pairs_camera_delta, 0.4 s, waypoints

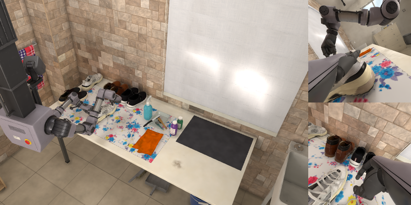R -353 9 2210, -23 68 69, 52 -52 68, 7, tips 15 31 124, 22 62 125, 5 44 74, -11 40 66, -27 38 59. L -561 131 2239, 38 86 33, -84 18 51, 30, tips 56 -104 74, 30 -144 96, 5 -153 102, -20 -145 97, -44 -122 86. Base. Camera 2333, 2 -77 -64

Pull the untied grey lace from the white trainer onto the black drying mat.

R: position x=-52 y=-11 z=+17 rotation rx=-5.5 ry=-0.3 rz=+4.2 grip=-2 thumb thumb_x=+0 thumb_y=+5 thumb_z=-1 index index_x=-1 index_y=-5 index_z=-1 middle middle_x=+0 middle_y=+0 middle_z=+1 ring ring_x=+0 ring_y=+1 ring_z=+0 little little_x=+0 little_y=+0 little_z=+0 | L: position x=-7 y=+14 z=+7 rotation rx=-0.6 ry=-2.6 rz=+2.1 grip=-16 thumb thumb_x=-5 thumb_y=-2 thumb_z=-1 index index_x=-3 index_y=+9 index_z=+9 middle middle_x=+0 middle_y=+0 middle_z=+0 ring ring_x=+3 ring_y=+12 ring_z=+11 little little_x=+1 little_y=+2 little_z=+2 | base forward=+0 left=+0 turn_left=+0.0
